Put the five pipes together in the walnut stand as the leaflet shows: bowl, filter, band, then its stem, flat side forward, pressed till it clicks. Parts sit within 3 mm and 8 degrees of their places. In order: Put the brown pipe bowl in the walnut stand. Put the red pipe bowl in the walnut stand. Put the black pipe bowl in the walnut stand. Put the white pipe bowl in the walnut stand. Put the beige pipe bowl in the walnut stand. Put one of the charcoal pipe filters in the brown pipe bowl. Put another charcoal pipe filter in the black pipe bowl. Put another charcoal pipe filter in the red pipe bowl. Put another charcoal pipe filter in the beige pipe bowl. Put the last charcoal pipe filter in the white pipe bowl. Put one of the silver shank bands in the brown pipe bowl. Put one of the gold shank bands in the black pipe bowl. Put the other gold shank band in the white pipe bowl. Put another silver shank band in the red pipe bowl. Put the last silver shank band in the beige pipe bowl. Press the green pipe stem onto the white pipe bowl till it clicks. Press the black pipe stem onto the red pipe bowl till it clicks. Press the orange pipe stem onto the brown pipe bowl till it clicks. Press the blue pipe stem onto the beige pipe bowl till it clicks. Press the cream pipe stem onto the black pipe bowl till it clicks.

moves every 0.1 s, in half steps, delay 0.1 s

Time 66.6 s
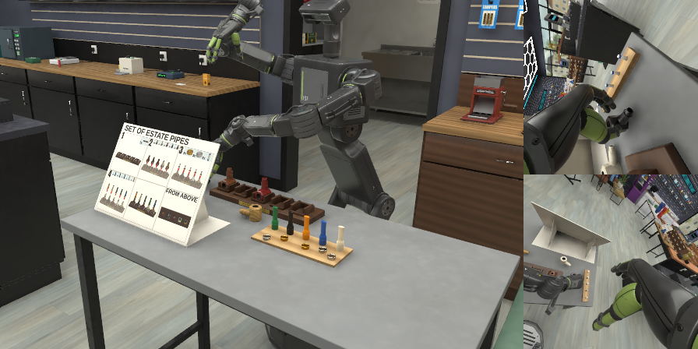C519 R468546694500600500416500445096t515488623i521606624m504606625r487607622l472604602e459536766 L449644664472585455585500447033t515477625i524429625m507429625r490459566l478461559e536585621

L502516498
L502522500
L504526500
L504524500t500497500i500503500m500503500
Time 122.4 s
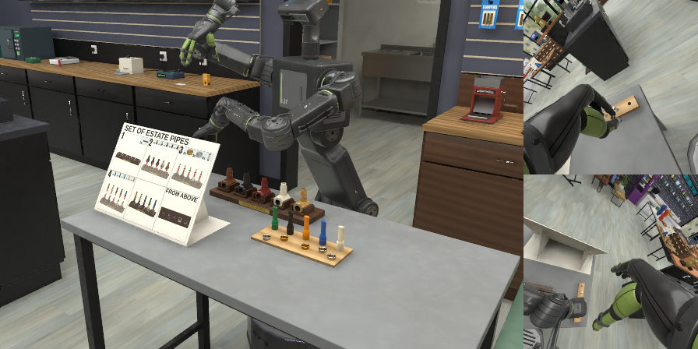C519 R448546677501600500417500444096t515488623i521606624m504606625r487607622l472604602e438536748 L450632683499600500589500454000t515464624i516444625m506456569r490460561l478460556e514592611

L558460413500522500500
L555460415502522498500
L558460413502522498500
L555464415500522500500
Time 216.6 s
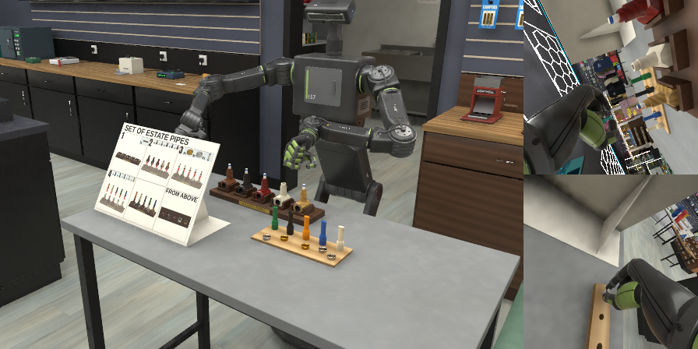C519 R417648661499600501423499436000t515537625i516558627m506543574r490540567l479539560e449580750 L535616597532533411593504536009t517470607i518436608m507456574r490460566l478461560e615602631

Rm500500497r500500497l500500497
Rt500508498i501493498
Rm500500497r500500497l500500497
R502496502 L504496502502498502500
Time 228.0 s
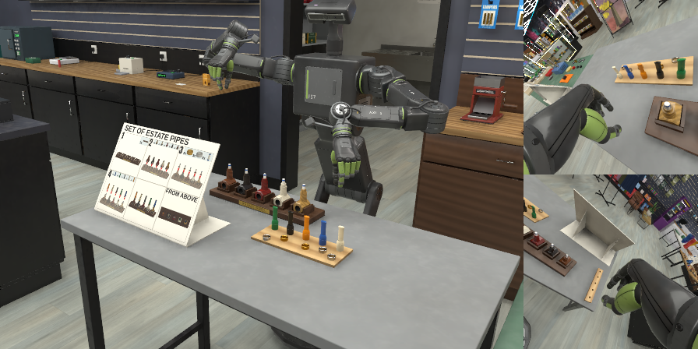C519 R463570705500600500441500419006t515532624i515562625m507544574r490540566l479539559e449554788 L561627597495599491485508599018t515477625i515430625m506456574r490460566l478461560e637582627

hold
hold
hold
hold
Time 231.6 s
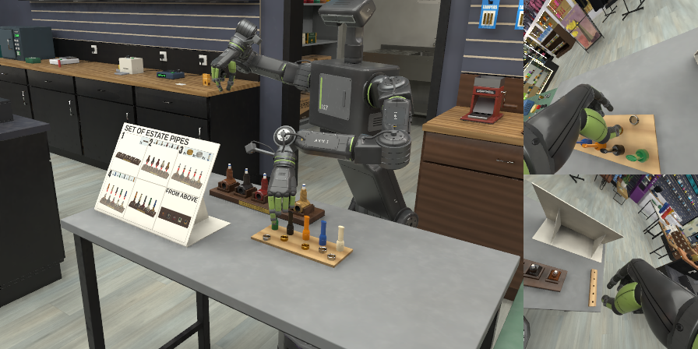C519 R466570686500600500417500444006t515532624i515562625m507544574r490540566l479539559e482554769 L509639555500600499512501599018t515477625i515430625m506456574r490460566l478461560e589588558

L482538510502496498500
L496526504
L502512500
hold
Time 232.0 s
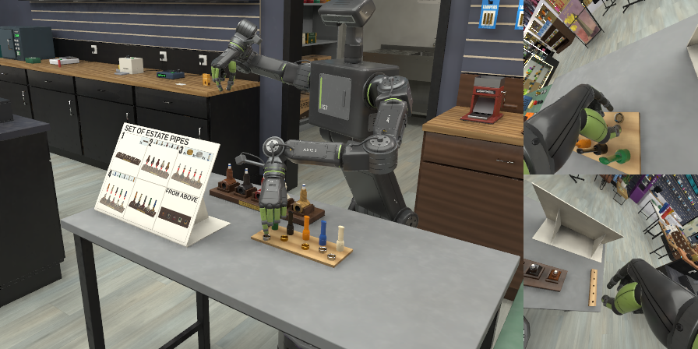C519 R467570687500600500417500444006t515532624i515562625m507544574r490540566l479539559e483554769 L506646557502600500510499600018t515477625i515430625m506456574r490460566l478461560e582593562

hold
L502498500
hold
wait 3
L502502496e496492498
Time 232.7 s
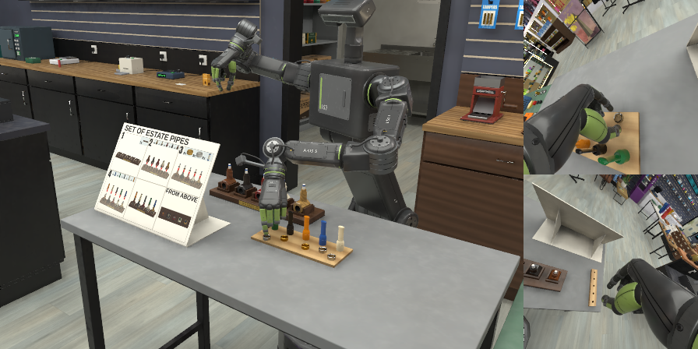C519 R467570687500600500417500444006t515532624i515562625m507544574r490540566l479539559e483554769 L506647557501600500510500600018t515477625i515430625m506456574r490460566l478461560e582593562

L502506494498500500500e496496500
L502510496
L502514500
L502514500
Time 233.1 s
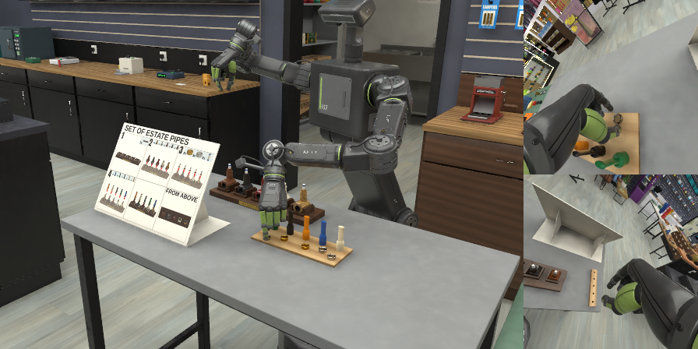C519 R466570687500600500417500444006t515532624i515562625m507544574r490540566l479539559e483554769 L506649556502600499510500600018t515477625i515430625m506456574r490460566l478461560e582593562

L502514500t500498500
L502510500t500493499i500504500m500500499r500500499l500500499
L502506500t500498500i500502500m500500501r501500500l501500500
Lt500495499i500503499m500500499r500500499l501500499
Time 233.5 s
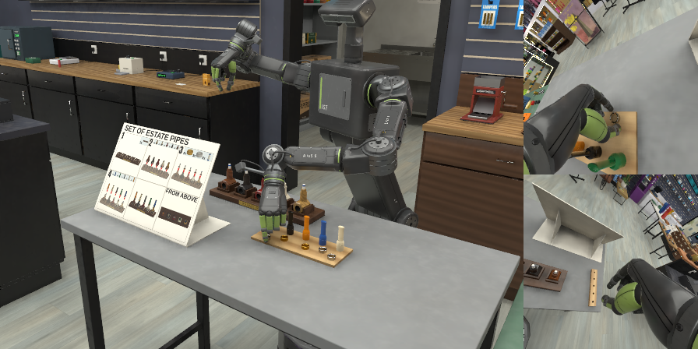C519 R467570687500600500417500444006t515532624i515562625m507544574r490540566l479539559e483554769 L505651556501600499510500600014t515473624i515431625m506456574r490460566l478461559e582594562

Lt500502500i499500500m500500501r500500501l501500500
Lt500497500i500505500
Li500508501
Li500504500
Lt500496500i500505500
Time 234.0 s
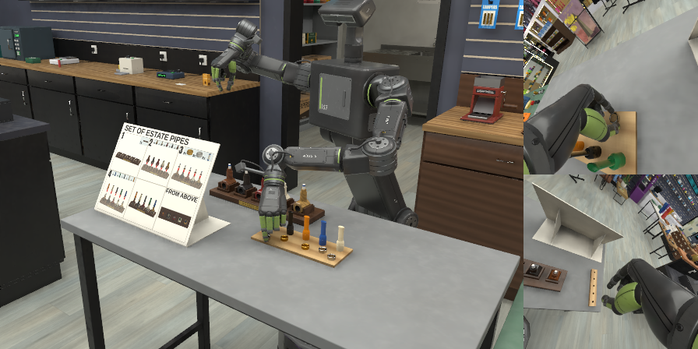C519 R467570687500600500417500444006t515532624i515562625m507544574r490540566l479539559e483554769 L505652556501600499510500600009t515471624i515437626m506457574r490460566l479461559e581594563

Lt500497499r500500499
Lt500493498i501508498m500500497r500500497l500500498
hold
Lt500492498i501509497m500500497r500500497l500500497
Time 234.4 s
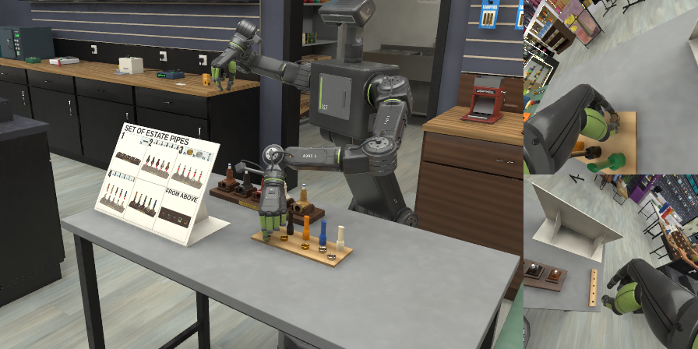C519 R466570687500600500417500444006t515532624i515562625m507544574r490540566l479539559e483554769 L505652556501600499510501600007t515470624i515438626m506456572r490460564l479461558e581594563

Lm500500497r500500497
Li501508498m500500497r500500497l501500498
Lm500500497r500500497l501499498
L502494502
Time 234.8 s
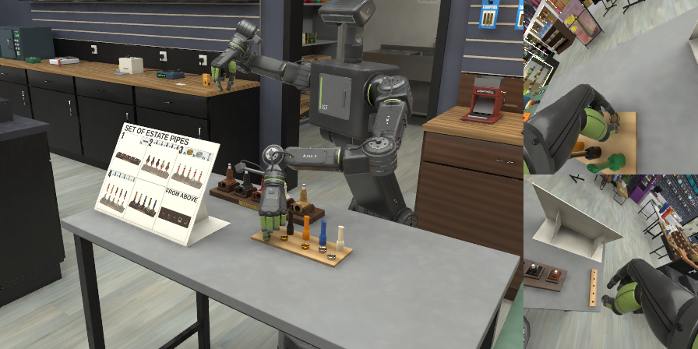C519 R467570687500600500417500444006t515532624i515562625m507544574r490540566l479539559e483554769 L505652556501600499510501600007t515470624i515439626m506456570r490460561l479461556e581594562

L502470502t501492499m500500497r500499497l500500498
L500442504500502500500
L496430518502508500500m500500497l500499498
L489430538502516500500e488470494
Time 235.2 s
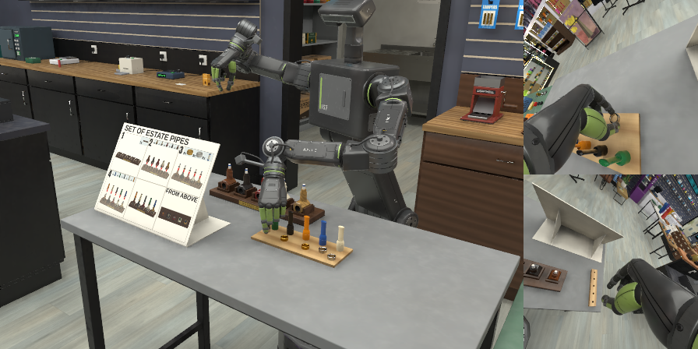C519 R467570687500600500417500444006t515532624i515562625m507544574r490540566l479539559e483554769 L505642558501600500512500599007t515470625i515439626m507456566r490459558l479460553e581591561

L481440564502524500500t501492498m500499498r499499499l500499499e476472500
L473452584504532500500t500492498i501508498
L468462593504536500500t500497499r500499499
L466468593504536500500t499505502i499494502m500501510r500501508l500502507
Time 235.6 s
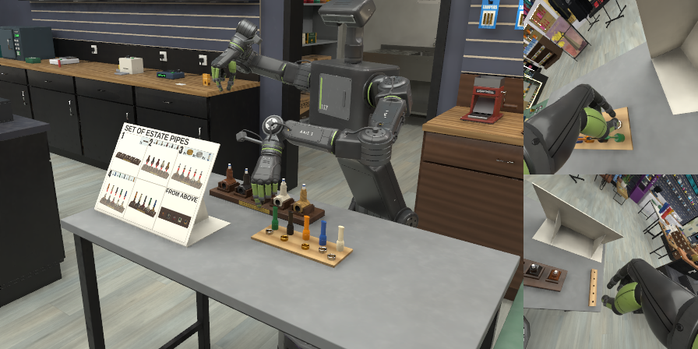C519 R467570687500600500417500444006t515532624i515562625m507544574r490540566l479539559e483554769 L499631575501600502534498594000t515462623i517447624m507455564r490458558l478459552e575587562

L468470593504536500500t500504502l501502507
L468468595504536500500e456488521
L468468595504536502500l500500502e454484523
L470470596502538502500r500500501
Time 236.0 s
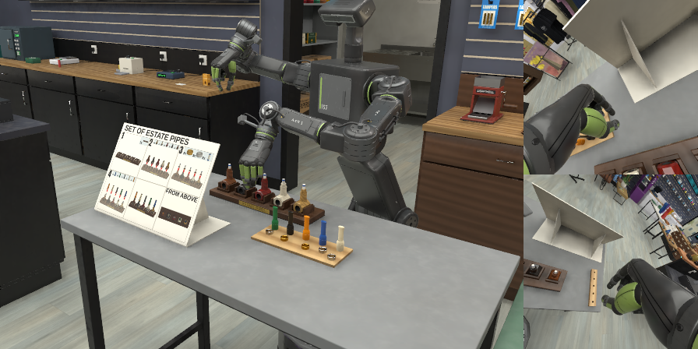C519 R466570687500600500417500444006t515532624i515562625m507544574r490540566l479539559e483554769 L492625593502600504555496583002t515466625i516441626m507456574r490460565l479461559e568586566

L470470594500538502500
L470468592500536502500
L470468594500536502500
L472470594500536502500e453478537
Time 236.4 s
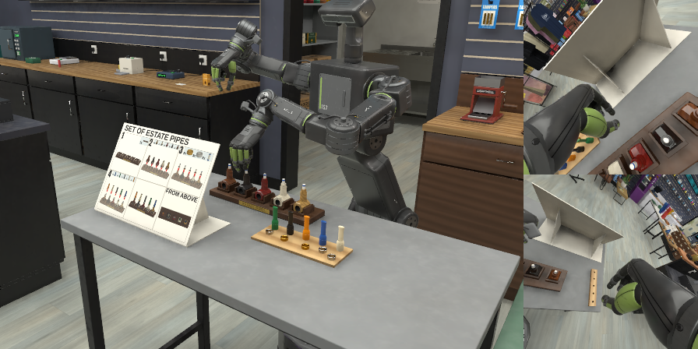C519 R466570687500600500417500444006t515532624i515562625m507544574r490540566l479539559e482554769 L485619614502600503577496564002t515466625i516440626m507456574r490460566l478461559e557583573

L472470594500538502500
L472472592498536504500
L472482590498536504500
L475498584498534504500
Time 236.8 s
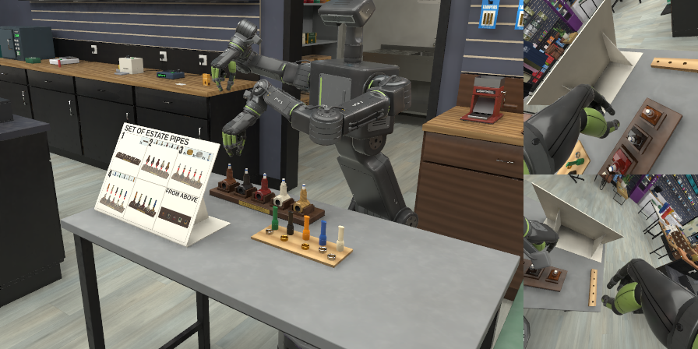C519 R466570687500600500417500444006t515532624i515562625m507544574r490540566l479539559e482554769 L478614634501600501591498540002t515466625i516440626m507456574r490460566l478461559e547579582

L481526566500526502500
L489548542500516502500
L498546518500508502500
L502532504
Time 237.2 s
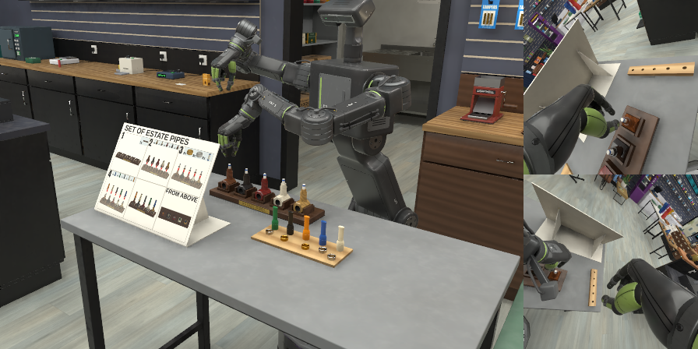C519 R466570687500600500417500444006t515532624i515562625m507544574r490540566l479539559e482554769 L473621647501600500597499524002t515466625i516440626m507456574r490460566l478461559e542583590

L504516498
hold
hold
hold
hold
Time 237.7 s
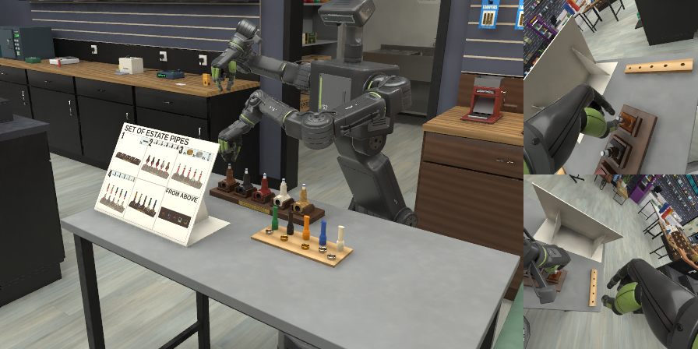C519 R466570687500600500417500444006t515532624i515562625m507544574r490540566l479539559e482554769 L473624647500600500597500524002t515466625i516440626m507456574r490460566l478461559e542584590

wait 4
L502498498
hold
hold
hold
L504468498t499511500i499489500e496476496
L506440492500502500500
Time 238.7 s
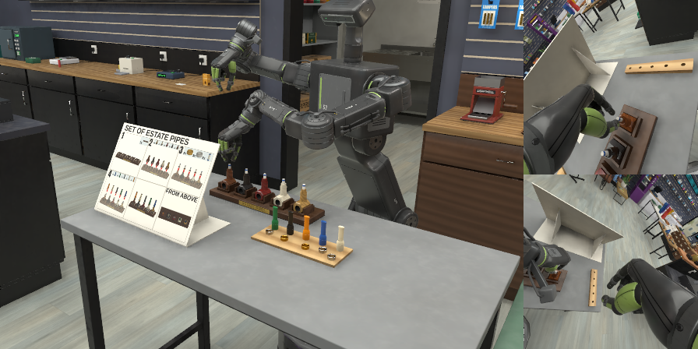C519 R466570687500600500417500444006t515532624i515562625m507544574r490540566l479539559e482554769 L473624647500600500597500524002t515466625i516440626m507456574r490460566l478461559e542584590

L515438470500506500500
L525456444500512500500
L533482421500516500500
L540508407500518500500
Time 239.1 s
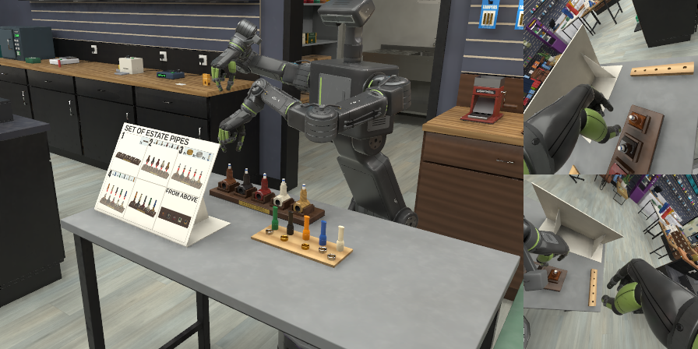C519 R466570687500600500417500444006t515532624i515562625m507544574r490540566l479539559e482554769 L476613641500600500598500519018t514476625i515430626m507456574r490460566l478461559e545578584

L544522401500520500500
L542524405500520500500e589514432
L542524405500520500500e591506440
L542524405500520500500e593504448
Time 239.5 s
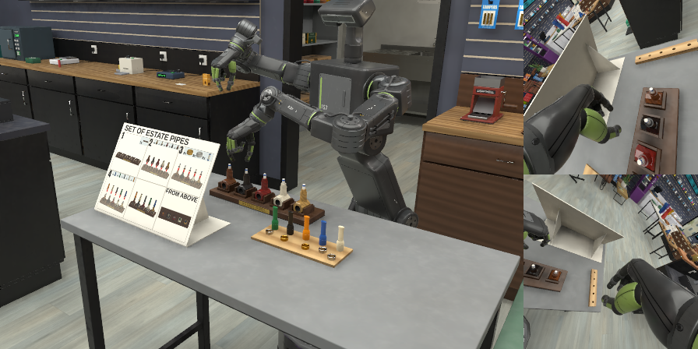C519 R467570686500600500417500444006t515532624i515562625m507544574r490540566l479539559e482554769 L484616620500600500600500504018t514477625i515430626m507456574r490460566l478461559e563581568

L542526403500520500500
L542526403500520502500
L540526403500520502500
L540526401500520500500
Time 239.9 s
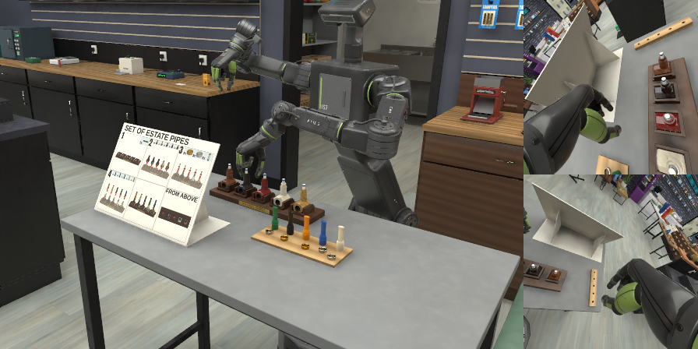C519 R466570687500600500417500444006t515532624i515562625m507544574r490540566l479539559e483554769 L493622599499600500599501489018t514477625i515430626m507456574r490460566l478461559e583582558

L542526403500520500500
L540530405500520500500
L538542413498518500500
L531550427498516500500
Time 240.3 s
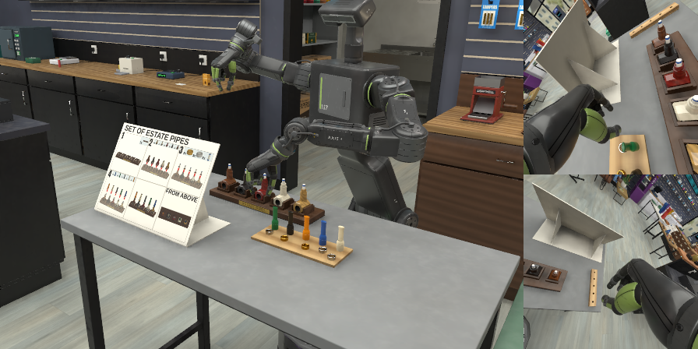C519 R467570687500600500417500444006t515532624i515562625m507544574r490540566l479539559e483554769 L501629577499600500597501474018t514477625i515430626m507456574r490460566l478461559e599583555

L521560448500512500500
L515566466500506500500
L506554486e498516504
L502534498e496506502
